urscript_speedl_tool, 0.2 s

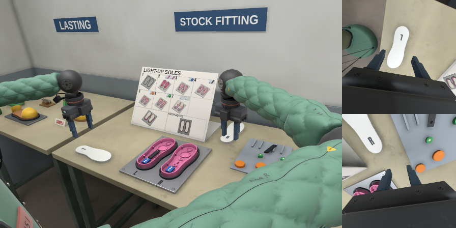R 185 486 823, 0 100 0, 69 0 -72, 41. L -401 460 898, 0 100 0, 50 0 87, 71. Base. Camera 574, -3 42 91, 100 8 0

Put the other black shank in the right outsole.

speedl(in_tool([0.194, 0.182, 0.011, 0.03, 0.01, 0.22]), a=5) # right
rq_move(160) # right
speedl(in_tool([0.000, 0.000, 0.000, 0.00, 0.00, 0.00]), a=5) # left
rq_move(90) # left
set_base([0.000, 0.000, 0.00])
